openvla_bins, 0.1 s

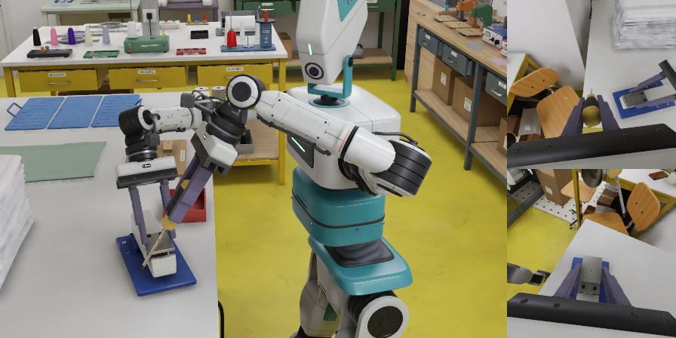R -206 145 1412, 21 97 -14, -93 16 -33, 49. L -146 79 1215, -52 83 20, -26 -38 89, 29. Base. Camera 791, -1 -92 -39

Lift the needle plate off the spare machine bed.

125 122 134 128 128 128 75 128 128 128 128 128 128 20 128 128 128
